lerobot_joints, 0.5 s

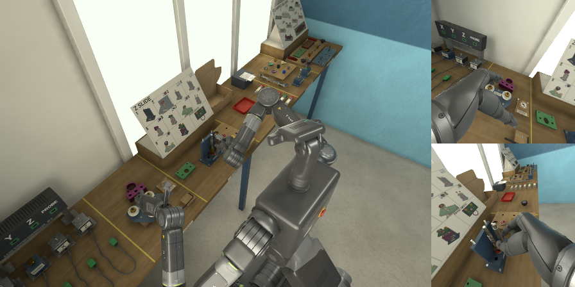R joints 108 16 -112 121 -123 115 22, 469 -102 148, 76 7 -64, 10 -100 1, 0, tips 16 36 124, 16 57 126, 6 45 63, -10 43 56, -22 42 51. L joints 12 62 13 137 52 -76 95, 440 303 213, 49 -59 -64, -77 -64 0, 96, tips 15 12 123, 21 -106 124, 4 -106 125, -13 -107 122, -28 -104 102. Torso joints 280. Base. Camera -135 552 1145, 46 -48 -74, -74 -67 -2
{"right_j1.pos": 107.8, "right_j2.pos": 15.5, "right_j3.pos": -111.6, "right_j4.pos": 120.6, "right_j5.pos": -123.2, "right_j6.pos": 115.3, "right_j7.pos": 22.3, "right_grip.pos": 1, "right_thumb_x.pos": 15.8, "right_thumb_y.pos": 35.8, "right_thumb_z.pos": 124.0, "right_index_x.pos": 16.1, "right_index_y.pos": 57.5, "right_index_z.pos": 125.7, "right_middle_x.pos": 6.4, "right_middle_y.pos": 45.2, "right_middle_z.pos": 62.7, "right_ring_x.pos": -10.0, "right_ring_y.pos": 43.1, "right_ring_z.pos": 55.6, "right_little_x.pos": -21.9, "right_little_y.pos": 41.9, "right_little_z.pos": 50.7, "left_j1.pos": 12.4, "left_j2.pos": 61.8, "left_j3.pos": 13.2, "left_j4.pos": 136.7, "left_j5.pos": 52.2, "left_j6.pos": -76.2, "left_j7.pos": 94.9, "left_grip.pos": 100, "left_thumb_x.pos": 15.0, "left_thumb_y.pos": 12.0, "left_thumb_z.pos": 123.1, "left_index_x.pos": 21.1, "left_index_y.pos": -105.7, "left_index_z.pos": 124.2, "left_middle_x.pos": 4.0, "left_middle_y.pos": -106.2, "left_middle_z.pos": 125.3, "left_ring_x.pos": -12.6, "left_ring_y.pos": -106.9, "left_ring_z.pos": 121.5, "left_little_x.pos": -28.2, "left_little_y.pos": -104.4, "left_little_z.pos": 102.2, "t1.pos": 279.7, "forward.pos": 0.0, "left.pos": 0.0, "turn_left.pos": 0.0}

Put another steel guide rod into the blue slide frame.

{"right_j1.pos": 109.0, "right_j2.pos": 4.2, "right_j3.pos": -118.9, "right_j4.pos": 102.7, "right_j5.pos": -115.1, "right_j6.pos": 107.8, "right_j7.pos": 25.9, "right_grip.pos": 0, "right_thumb_x.pos": 17.8, "right_thumb_y.pos": 47.9, "right_thumb_z.pos": 120.0, "right_index_x.pos": 18.1, "right_index_y.pos": 45.2, "right_index_z.pos": 121.3, "right_middle_x.pos": 6.4, "right_middle_y.pos": 45.2, "right_middle_z.pos": 62.7, "right_ring_x.pos": -10.1, "right_ring_y.pos": 43.4, "right_ring_z.pos": 55.5, "right_little_x.pos": -21.6, "right_little_y.pos": 41.9, "right_little_z.pos": 50.6, "left_j1.pos": 12.2, "left_j2.pos": 61.7, "left_j3.pos": 13.0, "left_j4.pos": 136.8, "left_j5.pos": 51.9, "left_j6.pos": -76.1, "left_j7.pos": 94.9, "left_grip.pos": 100, "left_thumb_x.pos": 15.0, "left_thumb_y.pos": 11.9, "left_thumb_z.pos": 123.1, "left_index_x.pos": 21.1, "left_index_y.pos": -105.6, "left_index_z.pos": 124.2, "left_middle_x.pos": 4.0, "left_middle_y.pos": -106.2, "left_middle_z.pos": 125.3, "left_ring_x.pos": -12.6, "left_ring_y.pos": -106.9, "left_ring_z.pos": 121.5, "left_little_x.pos": -28.2, "left_little_y.pos": -104.4, "left_little_z.pos": 102.2, "t1.pos": 281.5, "forward.pos": -0.2, "left.pos": 0.0, "turn_left.pos": 0.0}
